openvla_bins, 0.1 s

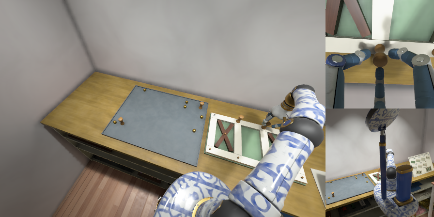R 633 87 816, -1 63 77, -70 -56 44, 38, tips 0 -27 146, 23 13 146, -24 14 146. Base. Camera 773, 0 -63 -78

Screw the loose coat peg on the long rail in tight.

128 128 128 128 100 95 50 128 132 128 124 126 128 132 126 128 128 128 128
